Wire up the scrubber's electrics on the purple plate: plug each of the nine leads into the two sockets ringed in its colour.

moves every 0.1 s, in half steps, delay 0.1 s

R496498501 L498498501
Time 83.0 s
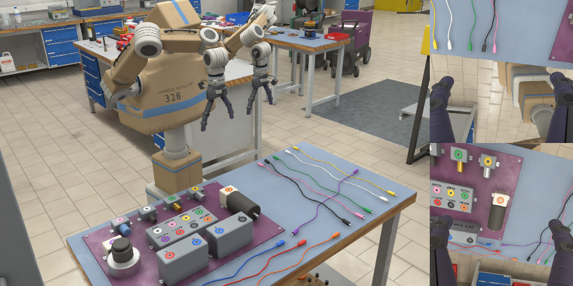C526 R495640581500600500572500570126t500426646i500574647e438564583 L540650639500600500428500430126t500575646i500426647e549567693

hold
hold
R498498501
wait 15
R496504501e508516494 L496502501e506516493
R498518501e513542485 L496518501e515544490
R498536501e519568478 L498536499e522570488
R496548499e516572482 L498548499e523582486
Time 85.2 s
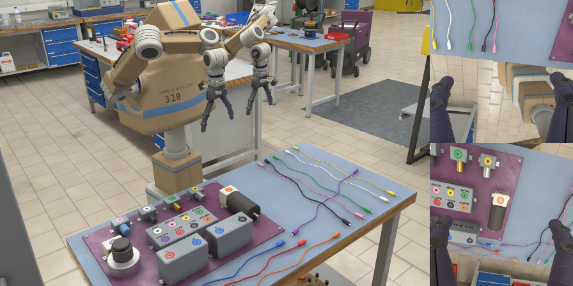C526 R495642581500600500572500570126t500426646i500574647e439567581 L540651640500600500428500430126t500575646i500426647e550571692

R496548501e509560490 L498546501e518576487
R495540503e504548499 L495538503e509560490
R495524503e503534503 L495524503e501538496
hold
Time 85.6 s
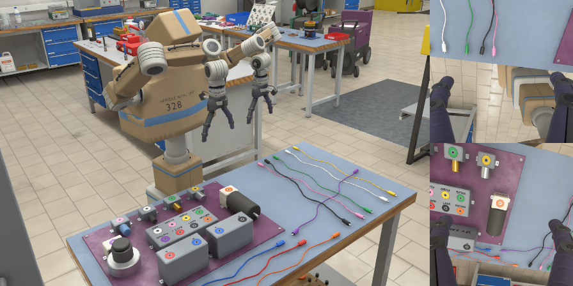C526 R495652581500600500572500570126t500426646i500574647e441580578 L540661639500600500428500430126t500575646i500426647e554586691

hold
hold
hold
hold
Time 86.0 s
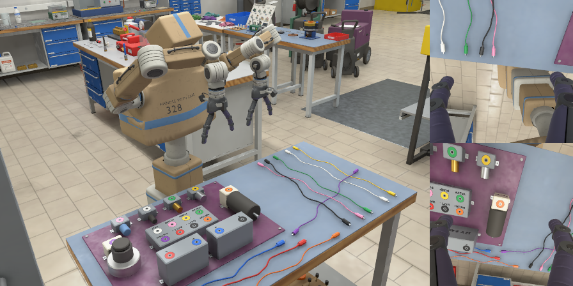C526 R495652581500600500572500570126t500426646i500574647e441581579 L540662639500600500428500430126t500575646i500426647e554587691

R499502504502494499500t500510500i500490500 L499500502499490504500t500489500i500511500e501500504
R501504504505486497500t500512500i500488500e497500497 L499502502497478510500t500488500i500512500e504498516
R504510509509472496500t500511500i500489500e491496495 L501508502496458520500t500489500i500511500e511500528
R504514514512460493500t500508499i500490499e489494495 L503512503496440528500t500492499i500510499e518506539
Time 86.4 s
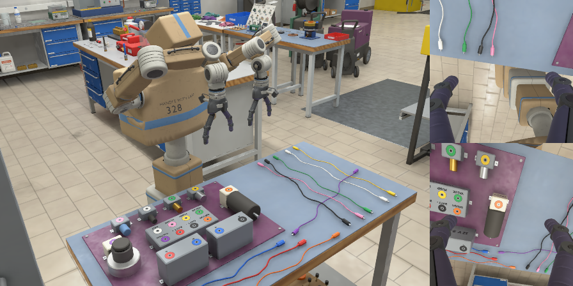C526 R495653582501600502569498573115t500434647i500565647e440581578 L540663639497600499433497425114t500566647i500435647e554587692

R506518516513452491500t500506500i500489500e491502489 L505512504499430533500t500494500i500511500e527524541
R504518516513448491500t500505500i500489500 L507510506500426535500t500495500i500511500e533538543
R503518518513448491500t500506500i500488500 L508510507504426535500t500494500i500512500
R503518518513448491500t500507500i500489497 L510510509511426534500t500493500i500512496
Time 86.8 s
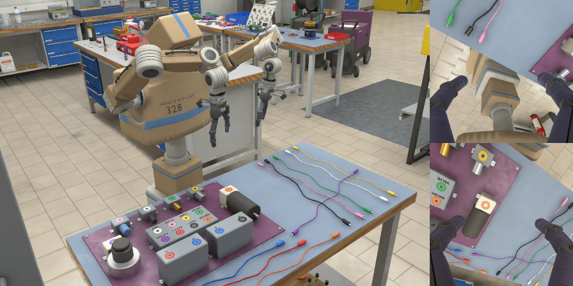C526 R497657585503599511542489590093t500443646i500553647e438581576 L541666640477597492476486404093t500557646i500447647e559591701

R501520519511448491500t500508500i500489492 L509510511515424534500t500492500i500512492
R499518518511448491500t500508500i500488486 L511508514517424534500t500492500i500514485
R497518518509450490500t500508498i500488487 L511506514519426535500t500492497i500511487
R497516518510450488500t500508494i500489491 L513506514521430533500t500492494i500510492
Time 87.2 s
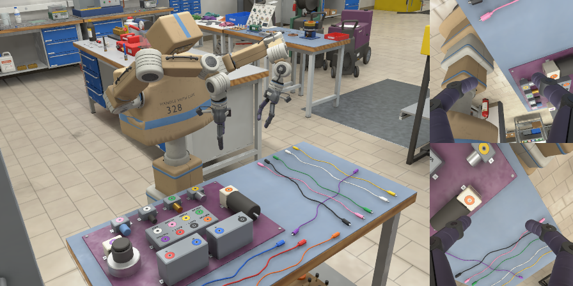C526 R498661589503598520506480598069t500452646i500537639e438583574 L544668642461590483531496405068t500548646i500464639e565600709

R495516517510450488500t500508491i500490496 L514504517525430535500t500492491i500510497
R494516519512450489500t500510488i500491499 L514502517527430537500t500489488i500506499
R494516519510454488500t500511489i500495499 L512502516525436535500t500489490i500505500
R493514517510458488500t500509493i500496500 L513502514524442532500t500491493i500504500
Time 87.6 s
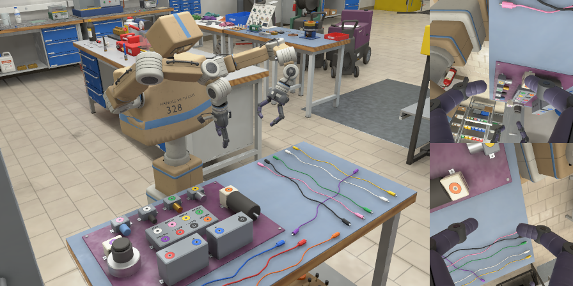C526 R498665592502596528470474592045t500463637i500525631e438585572 L547669645449583475570523432044t500536637i500475631e567608716

R495510511507468490500t500507497 L509502511519458522500t500494497i500503500
R496506507504480493500t500505499 L504500507513472514500t500495499
R495502503503490497500t500505500 L499498504506486508500t500495500
Rt500505500 Lt500495499i500502499
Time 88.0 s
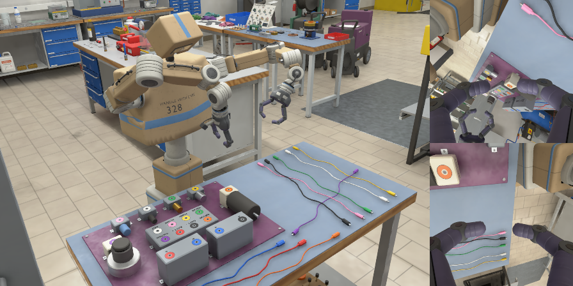C526 R498668595501594533448472581031t500474630i500521631e438587571 L549670647445577469582543462031t500526630i500479631e568612722

Lt500493498i500507497
Lt500500499i500502499
Lt500500501i500498501
hold
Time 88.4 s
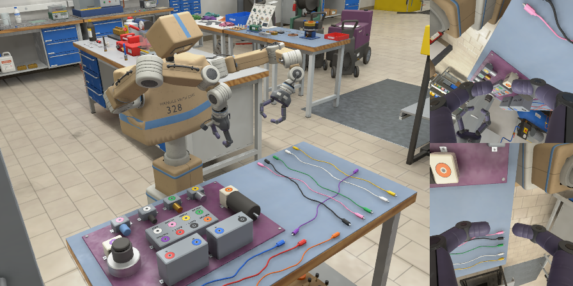C526 R497668595501594534446472579026t500478630i500521631e438587570 L549670647444576468582545464020t500520629i500483629e568613722

R496496501 L496496501
R493496502 L494494500
hold
hold
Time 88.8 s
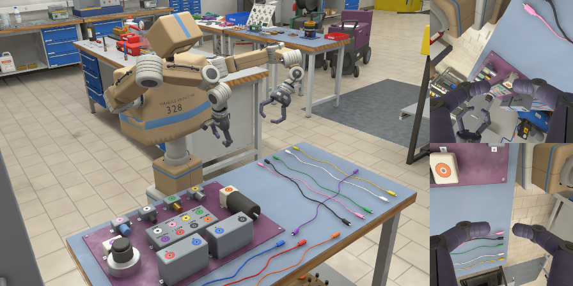C526 R497667595501594534446472580026t500478630i500521631e438587570 L549669647444576468582545463026t500521630i500479631e568613722

hold
B501502502
B503509508
B507521518
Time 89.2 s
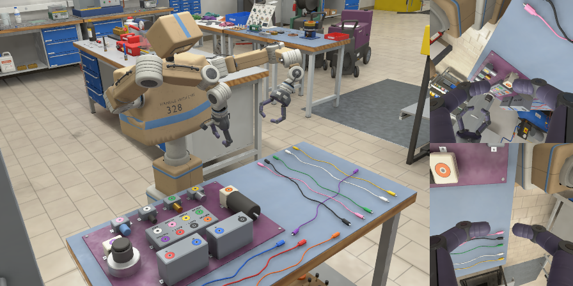C526 R497667596501594534446472579026t500478630i500521631e438587570 L549669647444576468582545464026t500521630i500479631e568613722

B511534529
B515546539
B517554546
L499498504 B518560552
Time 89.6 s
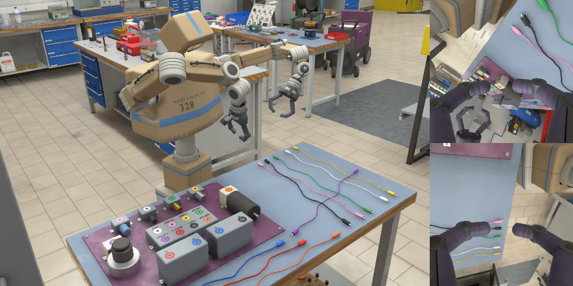C526 R518667608498594534439472574026t500478630i500521631e458587577 L565669664447576463585545471026t500521630i500479631e576613738

B519563554
B519565555
B518560551
B517555548
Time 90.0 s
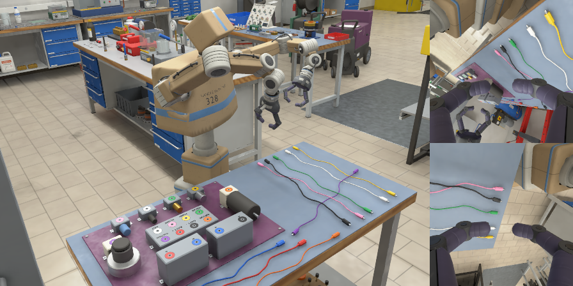C526 R550667634492594533429472564026t500478630i500521631e494587592 L588669696453576455588545484026t500521630i500479631e587613770

B514545539
B511535530
B507522519
B503509508
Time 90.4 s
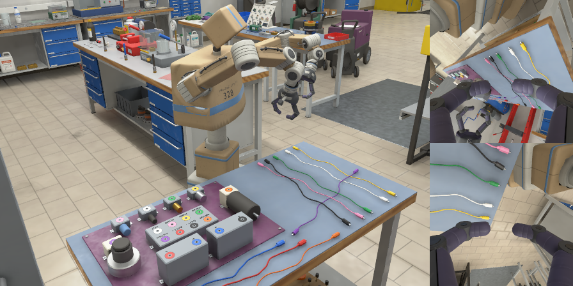C526 R569667654489594532422472556026t500478630i500521631e520587608 L600669720458576451589545494026t500521630i500479631e592613795

hold
hold
hold
R501498504
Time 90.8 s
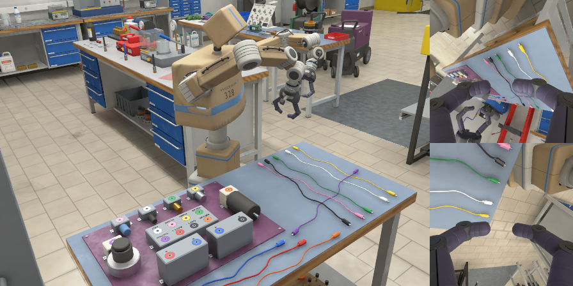C526 R570667654489594532422472556026t500478630i500521631e523587610 L600669720459577451589545494026t500521630i500479631e593613798

hold
hold
hold
R496504501502494499500 L498498499502492507500
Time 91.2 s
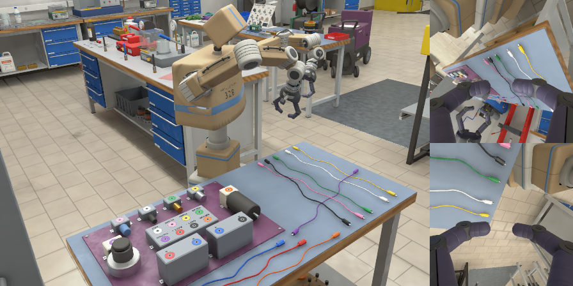C526 R570667655489594532422472556026t500478630i500521631e524587611 L601669721458576450589545494026t500521630i500479631e593613798

R494512505502488499500 L501500502504480514500
R491528508505478497500 L507502506509464526500
R489540509508468494500 L510502509512450537500
R487548509512462493500 L512504510518442547500
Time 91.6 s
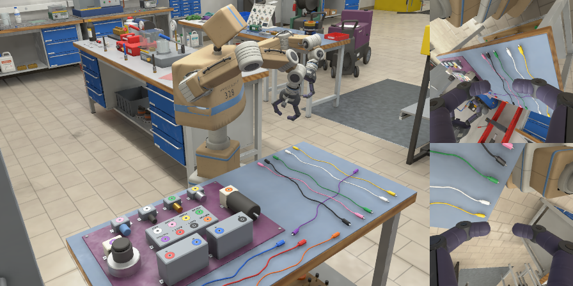C526 R569672656486593533416472546026t500478630i500521631e525588611 L602670722458573446582556512026t500521630i500479631e592615800

R486548511512462493500 L511502512519442547500
R485548510510462493500 L511502514521442550500
R484548512511460491500 L510502515522440552500
R484546512514460489500 L512502516522442552500
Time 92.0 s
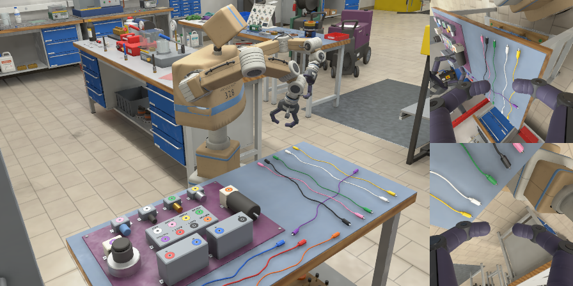C526 R567682658481591536405473519026t500478630i500521631e528594611 L605671724458566438546575549026t500521630i500479631e591619803

R484546512514462489500 L512500516522444552500
R485550510514462489500 L512500516524444553500
R484552512514462489500 L512500516524444555500
R484552512514464487500 L514500517521446556500
